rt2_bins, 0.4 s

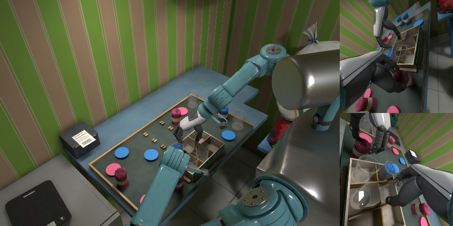R 476 -2 92, 4 -4 -100, 71 71 0, 48, tips 15 14 124, 21 77 125, 4 77 125. L 400 149 88, 0 0 -100, -71 71 0, 44, tips 15 -17 124, 21 -76 125, 4 -76 125. Base. Camera 35 558 824, 53 -55 -64, -73 -68 -2

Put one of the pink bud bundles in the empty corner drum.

0 128 127 140 128 128 128 100 128 124 128 128 132 128 128 133 128 128 128 135 128 128 128 186 128 127 128 128 129 128 128 130 128 128 128 128
